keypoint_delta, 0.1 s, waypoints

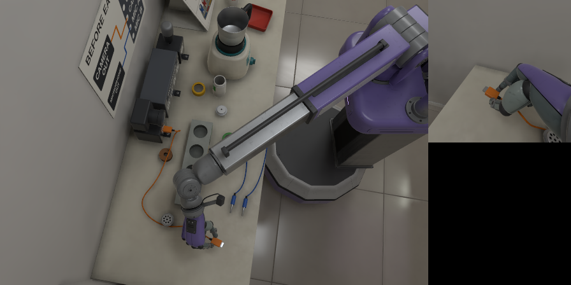R 10 1088 53, 45 88 -16, -30 -2 -95, 2, tips 18 29 122, 16 60 122, 7 33 70, -8 29 64, -17 32 56. Base. Camera 1169, 1 95 32, 100 -2 0

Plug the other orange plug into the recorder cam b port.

R477479520505493472502493483t501514496i501489497m500500500r500501499l501500501 B500500500
